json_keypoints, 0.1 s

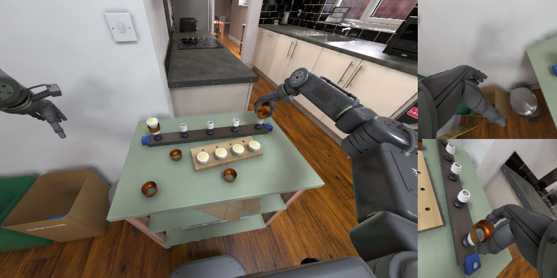R 649 -351 115, -1 1 -100, 75 66 0, 45, tips 13 10 105, 20 67 106, 5 67 105, -8 35 48, -18 34 43. L 527 380 222, 0 0 -100, -88 -48 0, 81, tips 13 10 103, 18 -89 104, 3 -90 105, -11 -90 102, -24 -88 86. Base. Head -9 44. Camera 135 -12 492, 70 -11 -70, -15 -99 0
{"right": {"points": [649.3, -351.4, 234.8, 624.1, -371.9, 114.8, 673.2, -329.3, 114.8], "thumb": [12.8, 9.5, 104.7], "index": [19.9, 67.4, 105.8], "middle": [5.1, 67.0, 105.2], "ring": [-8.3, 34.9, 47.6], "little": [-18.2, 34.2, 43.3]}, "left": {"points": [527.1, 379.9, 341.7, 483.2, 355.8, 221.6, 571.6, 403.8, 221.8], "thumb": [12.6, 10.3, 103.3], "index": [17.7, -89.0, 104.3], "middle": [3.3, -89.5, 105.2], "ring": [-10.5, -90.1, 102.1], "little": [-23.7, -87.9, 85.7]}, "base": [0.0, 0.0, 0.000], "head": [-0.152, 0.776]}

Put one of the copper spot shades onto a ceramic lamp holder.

{"right": {"points": [651.8, -352.6, 231.9, 632.5, -368.7, 111.9, 670.9, -335.9, 111.9], "thumb": [13.7, 22.3, 103.6], "index": [19.1, 60.1, 105.2], "middle": [5.2, 60.7, 104.1], "ring": [-8.3, 34.6, 48.1], "little": [-17.5, 33.5, 44.0]}, "left": {"points": [527.0, 379.9, 341.8, 483.1, 355.7, 221.7, 571.4, 403.8, 221.9]}, "base": [-0.1, 0.0, -0.001], "head": [-0.154, 0.776]}
